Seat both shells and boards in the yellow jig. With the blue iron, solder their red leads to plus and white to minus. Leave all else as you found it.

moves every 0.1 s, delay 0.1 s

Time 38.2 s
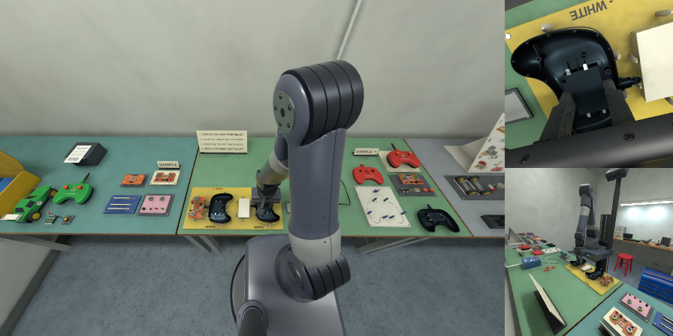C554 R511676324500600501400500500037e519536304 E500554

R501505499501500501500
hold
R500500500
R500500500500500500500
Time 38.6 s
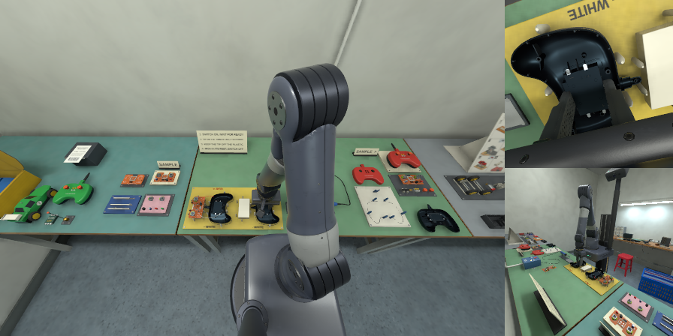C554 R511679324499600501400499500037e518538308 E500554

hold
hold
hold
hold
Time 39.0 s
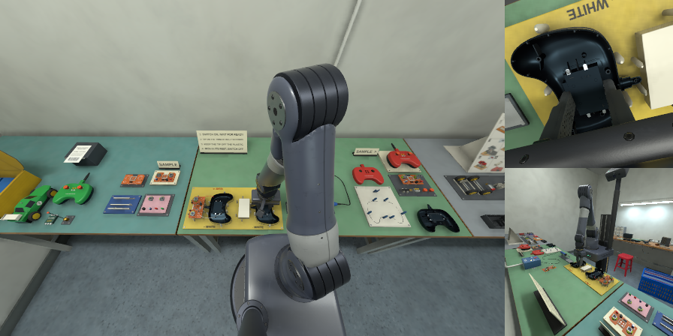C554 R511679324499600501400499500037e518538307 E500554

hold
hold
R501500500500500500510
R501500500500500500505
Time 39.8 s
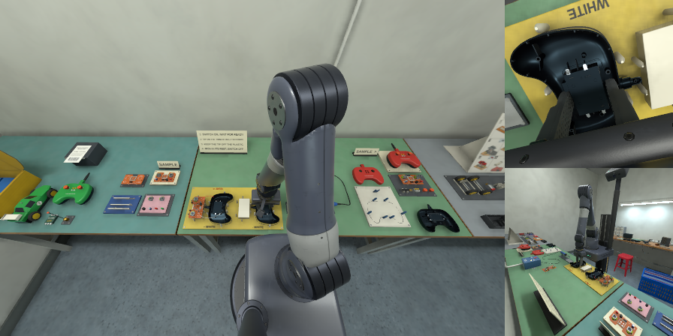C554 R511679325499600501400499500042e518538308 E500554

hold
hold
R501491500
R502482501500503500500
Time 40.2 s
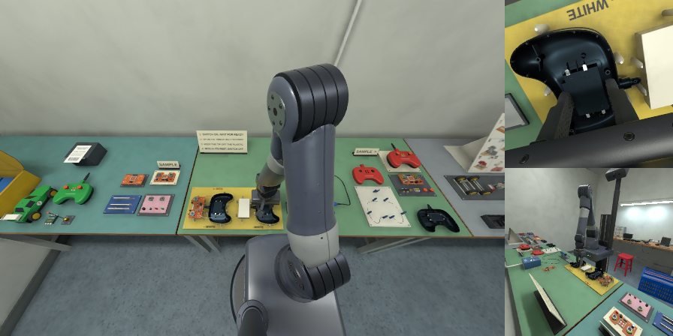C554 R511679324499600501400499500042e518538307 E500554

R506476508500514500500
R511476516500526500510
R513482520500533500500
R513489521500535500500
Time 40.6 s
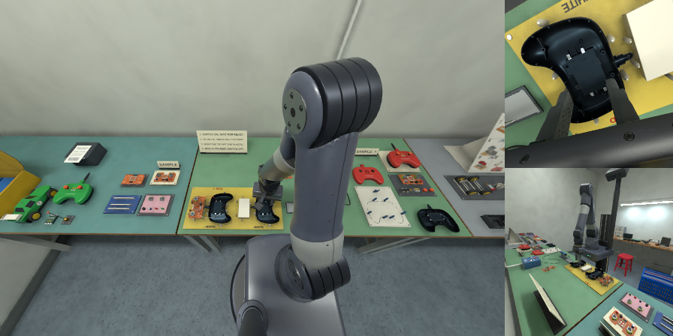C554 R513670328499600501402499521047e524532299 E500554

R514494522500536500500
R514496522500536500500
R514498522499536500500
R514499522499536499500
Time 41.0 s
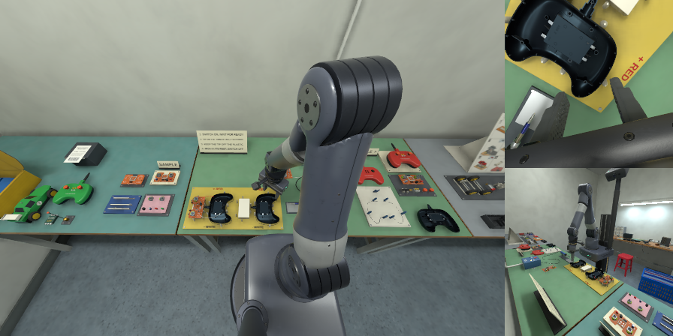C554 R519667338499600501427499568052e528532300 E500554

R513499522500536499500
R513500521501536500500
R514500521500536500500
R514500522500536500500
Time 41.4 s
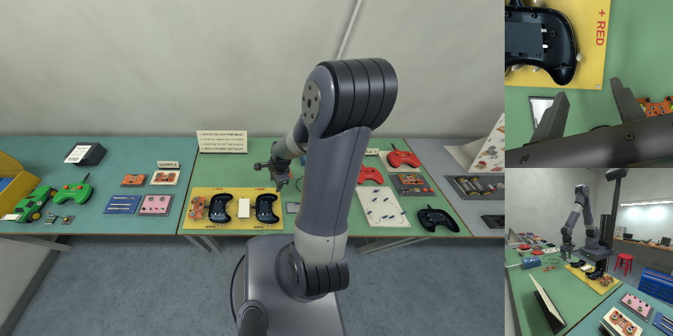C554 R524666347500600501473499596052e531534305 E500554

R513499522500536500500
R513499521500536500500
R514500521500536499500
R514500522500536499500
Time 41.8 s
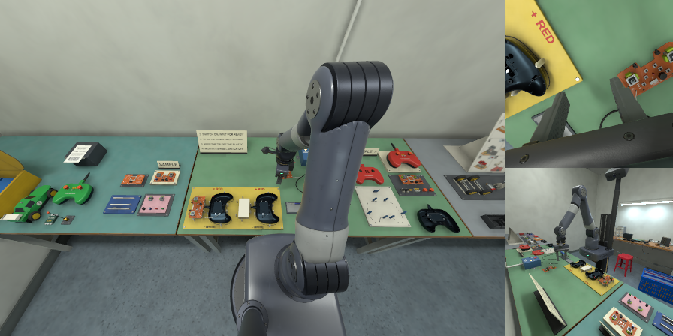C554 R530666357500600500527500596052e534537310 E500554

R513500522500536500500
R514500522501536500500
R514501521501536500500
R513502521500536500500
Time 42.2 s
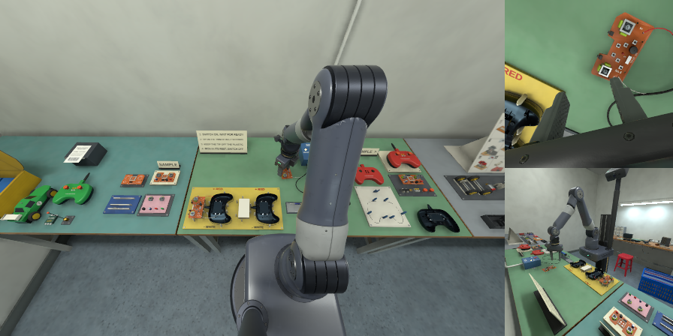C554 R536667367500600500573500569052e536541315 E500554

R513505521500536500500
R513509520500534500500
R509513513500523500500
R504515506501511499500
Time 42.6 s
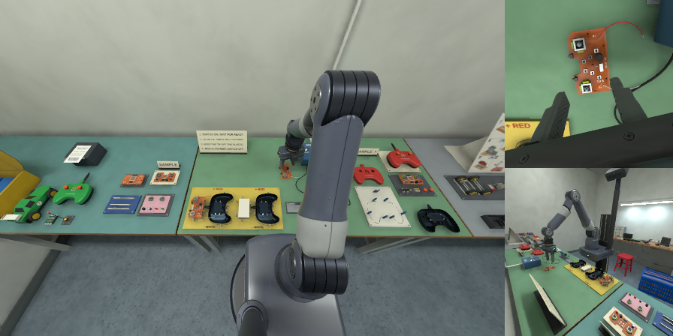C554 R541669376499600499598501522052e539546322 E500554

R501510502501504499500
hold
hold
hold
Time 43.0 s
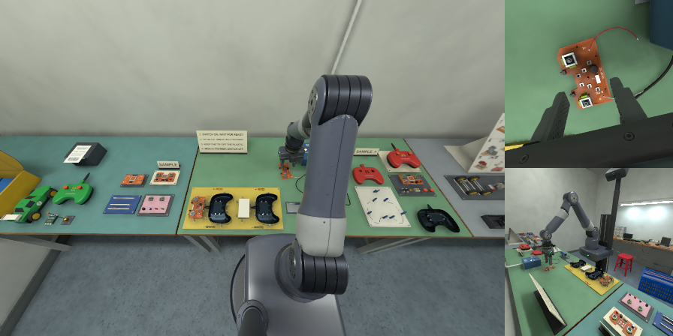C554 R542673378500600500599500512052e540549325 E500554

hold
hold
R500499498
hold
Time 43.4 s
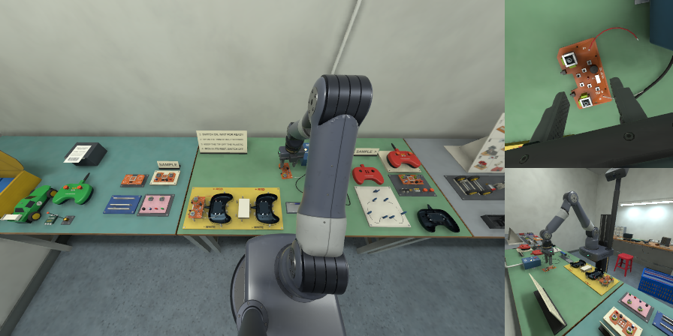C554 R542673378500600500599500512052e540549325 E500554

hold
hold
R501505500
R502512501
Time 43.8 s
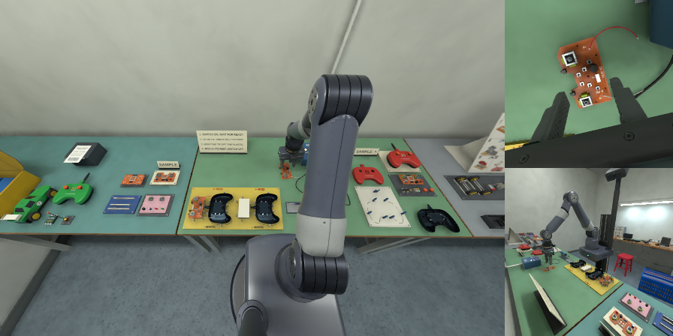C554 R542673378500600500599500512052e540548325 E500554

R502519502500499501500
R501523501
R500519501
R500513500
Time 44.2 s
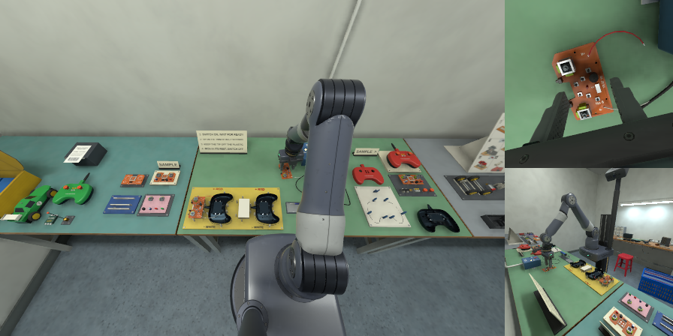C554 R542681379499600500599501513052e540553329 E500554

R500506499
hold
hold
R500500499500500500488
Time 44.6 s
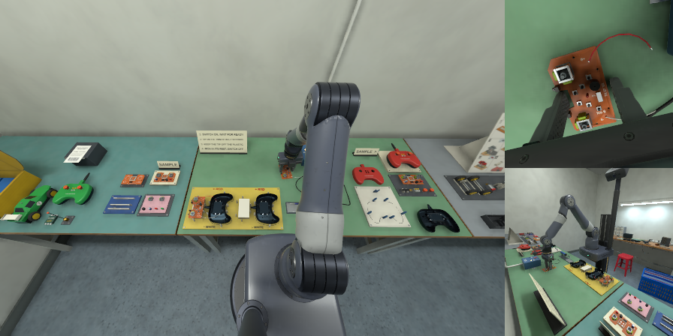C554 R542684379499600500599501513052e540555331 E500554

hold
hold
hold
hold
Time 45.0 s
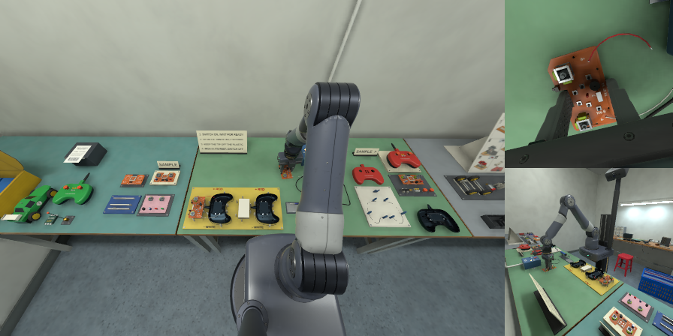C554 R542684379500600500599500513043e540555331 E500554

hold
R494498498499500502500
R487497498499500504500
R482496498
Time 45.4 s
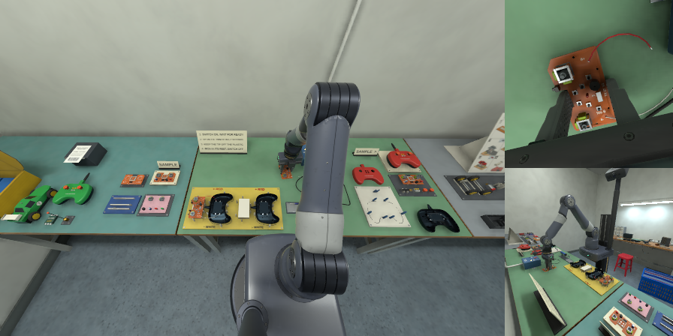C554 R541684378499600500599501513043e540555331 E500554

R479497497500500502500
R476498496
R477496497500500501500
R484483498500500500500
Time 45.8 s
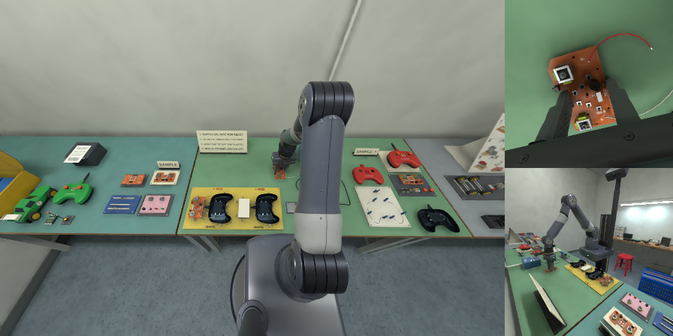C554 R532683377495600499599505513043e536555331 E500554

R491470496501500499500
R490463488501501497500
R485463478500502497500
R477473467500502498500
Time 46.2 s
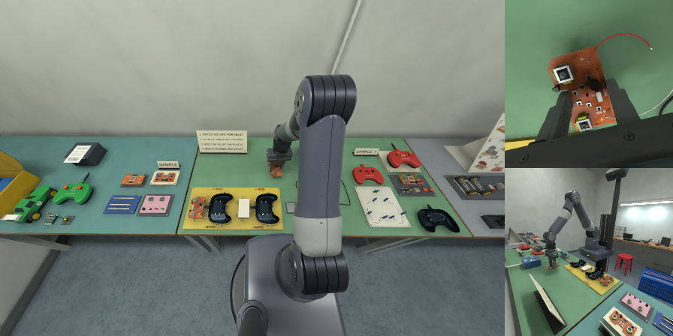C554 R526673375497600500599503512043e532547323 E500554

R472486460500502499500
R469494456500503499500
R468497455499503500500
R469499456499503501500
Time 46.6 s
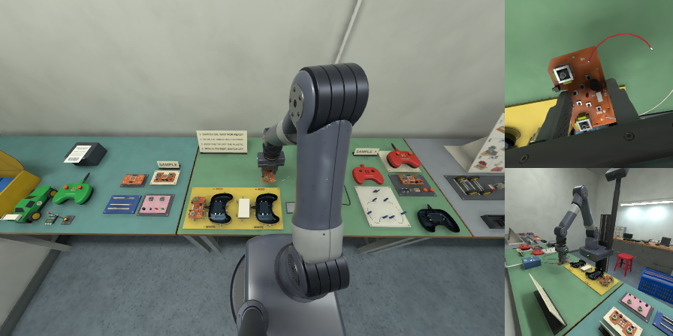C554 R515665359500600500600500508043e526538310 E500554

R469500456500503501500
R469500456500503500500
R469500456500503500500
R470503459499503501500
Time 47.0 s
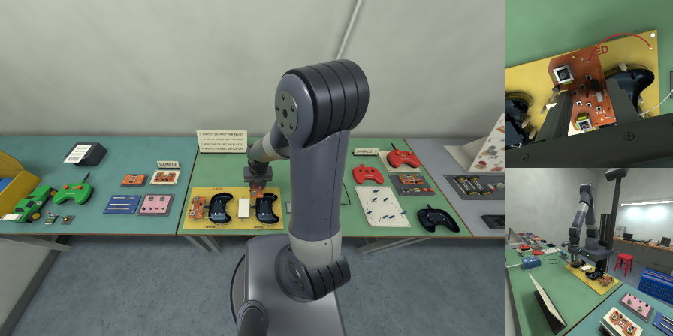C554 R501665340500600500600500504043e519534300 E500554

R474507463499503501500
R483512475
R491515487
R497511496
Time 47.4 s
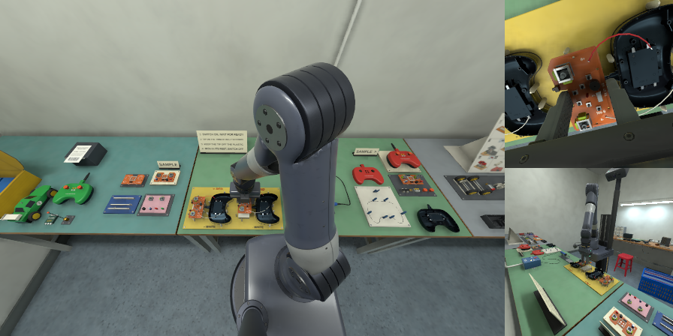C554 R490668325500600500600500500043e513533295 E500554

hold
hold
hold
hold
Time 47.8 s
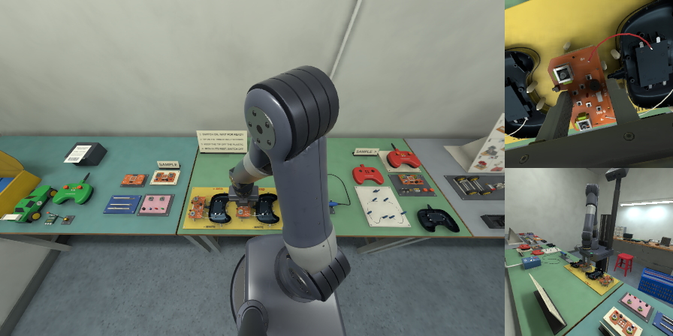C554 R489671324499600500600501500043e510535297 E500554

hold
hold
hold
R500507500
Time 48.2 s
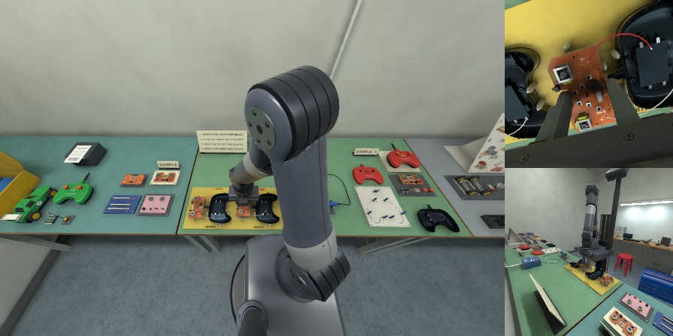C554 R489671324499600500600501500043e511535297 E500554

R500515500
R500515500
R501511499
R501506499
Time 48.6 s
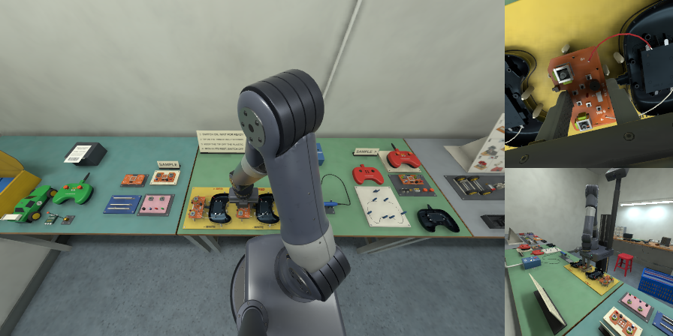C554 R489676324500600499600500500043e507538301 E500554

hold
hold
R501500500500500500510
R501500500500500500508
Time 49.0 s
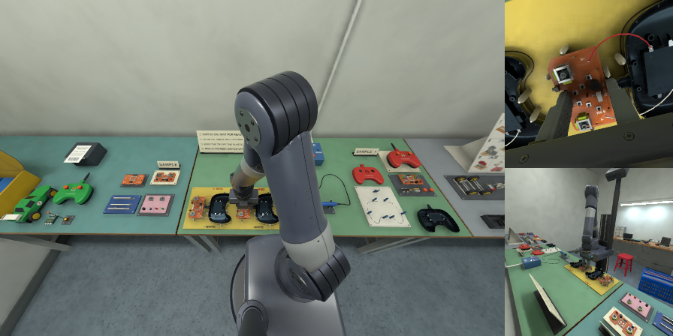C554 R489677324499600500600501500043e506538302 E500554

hold
hold
hold
hold
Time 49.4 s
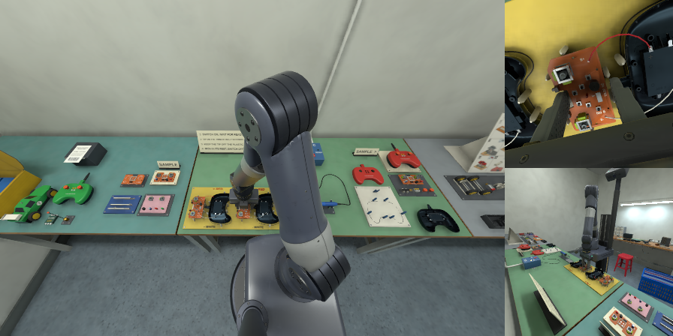C554 R489677324499600500600501500051e507538302 E500554

R500492500
R501485500500502500500
R507481499500510500500
R514482499500520500505
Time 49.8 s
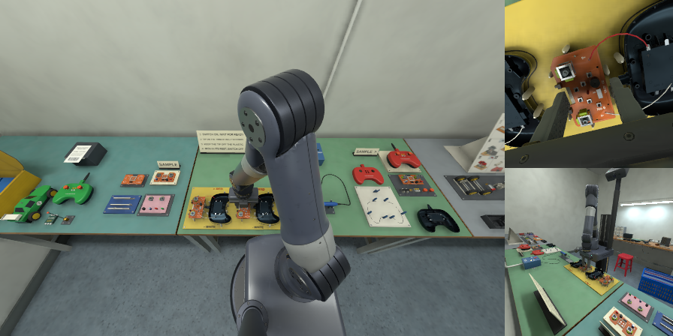C554 R489674324500600500600500499051e508537300 E500554

R518488499500528500500
R520496499500532499500
R521500499500533499500
R522500499500533500500
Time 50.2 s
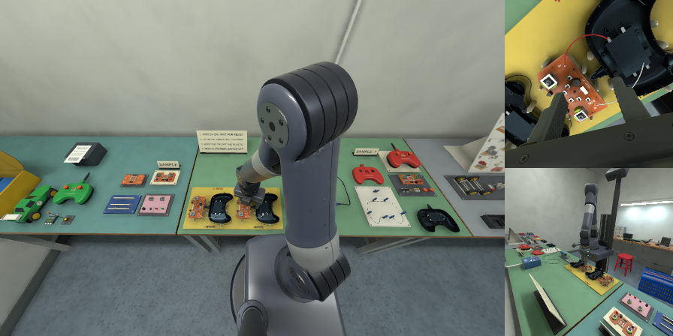C554 R496669324500600500592500462056e515533296 E500554

R522500499501533500500
R522500499501533499500
R521502499500532499500
R519506500500530500500
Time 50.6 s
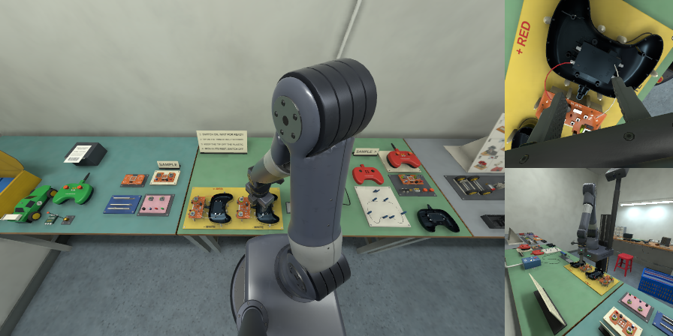C554 R505669323500600500563500422056e520532296 E500554

R512513500500520500500
R505518499500508500500
R502516499
R501510500500500500500
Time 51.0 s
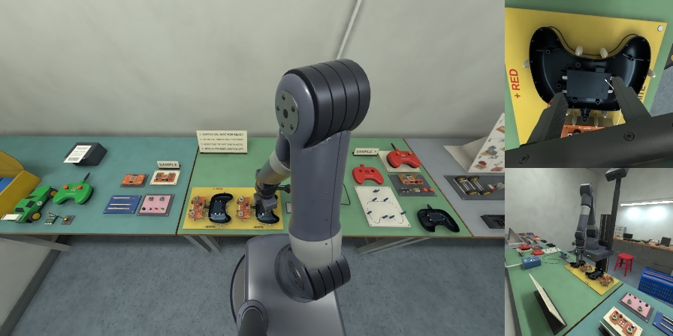C554 R511675323500600500536500407056e520534302 E500554

hold
hold
hold
R501491499
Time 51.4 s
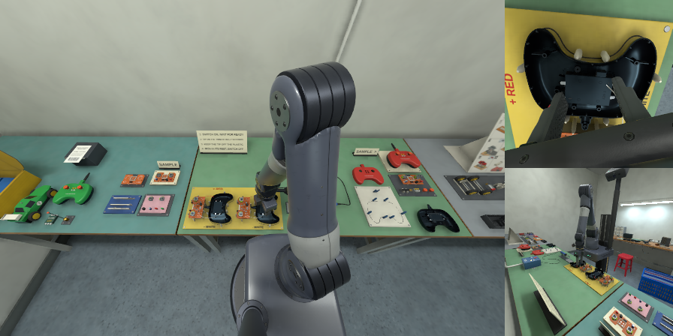C554 R511677324500600500536500407056e519536305 E500554

R503480499500498500500
R511471500501488498500
R521469501502477496484
R528476502503469495500
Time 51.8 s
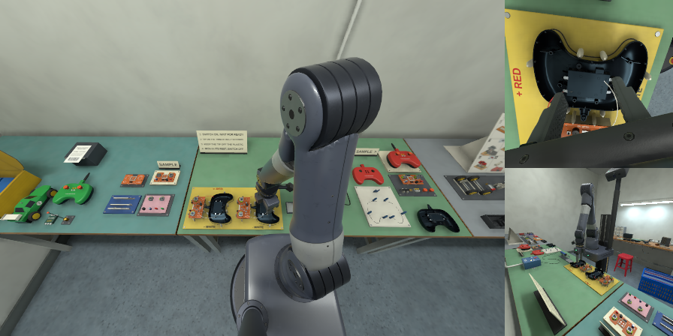C554 R513670324501600501543500410056e523531297 E500554

R531485503504465495500
R531492503505464495500
R530495503506464496500
R529497503506465497500
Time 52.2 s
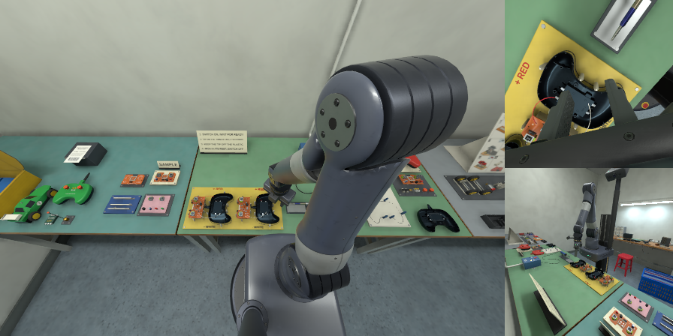C554 R525662325506599509581501441040e531527286 E500554

R527499503506467498500
R523500502505471498500
R518499502504477499500
R515499502504480500500
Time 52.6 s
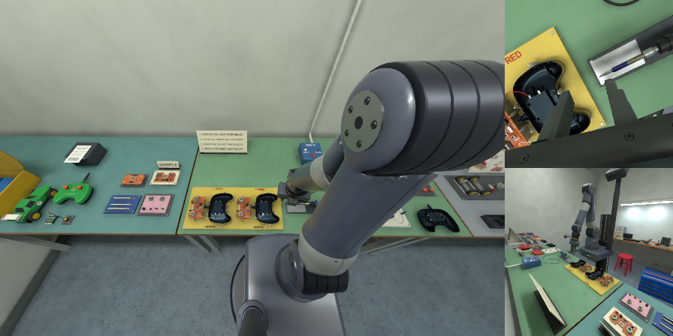C554 R536661326502598520599501486040e536526283 E500554

R515500501504480500500
R515500501503481500500
R514500501503482500500
R513500501504482500500
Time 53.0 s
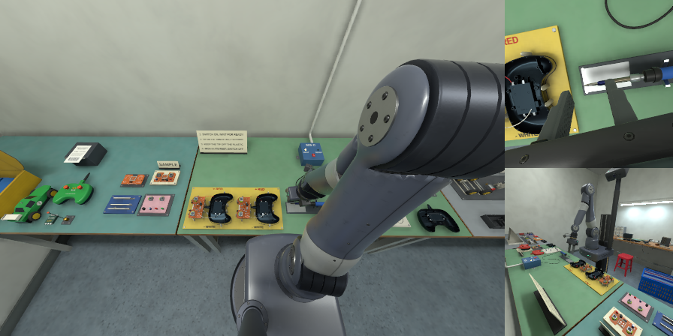C554 R543661327495597525599501514040e540526282 E500554

R514500501504481501500
R517499502504477502500
R519499502505473502500
R522500501506469503500
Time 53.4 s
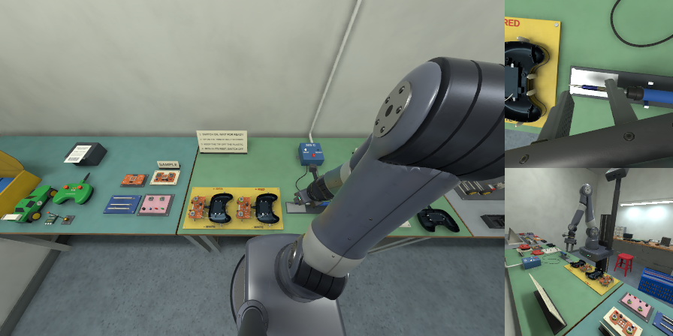C554 R550661328486595527591501542040e546526284 E500554

R524500500505466504500
R526499500505464504500
R527499499504464505500
R527500498503464506500
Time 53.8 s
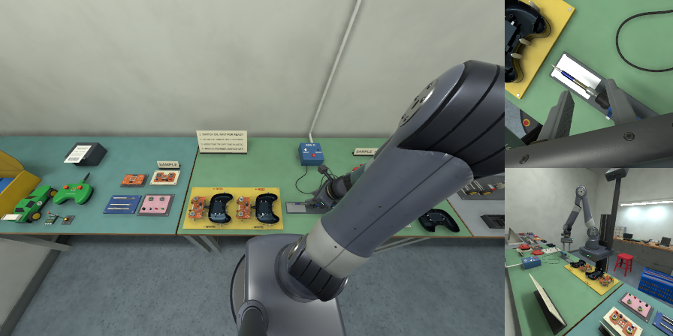C554 R560661328468592523560500580040e557530288 E500554

R527502498503464506500
R523504498502469506500
R516507498501479504500
R509507499500488502500
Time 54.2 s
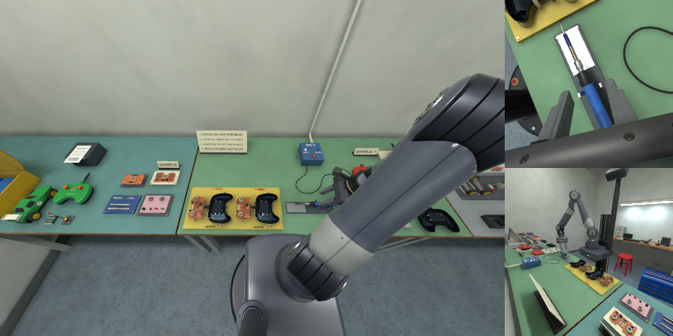C554 R571662327452587506512500599040e570536295 E500554

hold
hold
R500500499
R500500499
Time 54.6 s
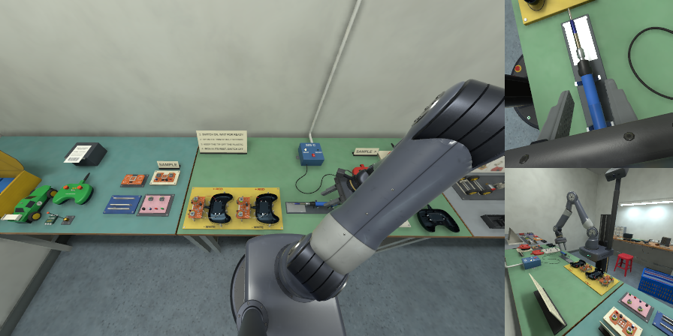C554 R573664327450586501501500600040e573539298 E500554

R498497499500499499500
R494491499500498498500
R484489497500495496500
R468491493501489493500
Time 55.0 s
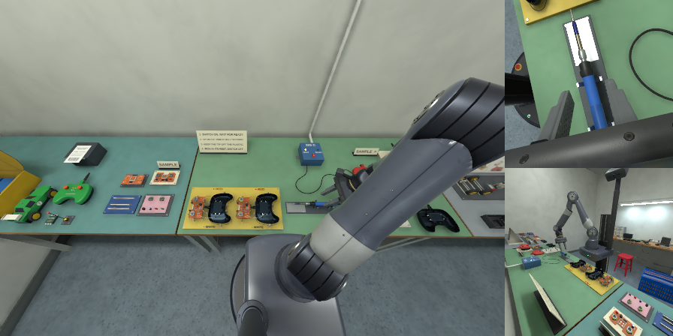C554 R572662327451587500500500600040e571538297 E500554

R456494491501484490474
R452497490501483489500
R452500490503483488500
R452500490504482489500
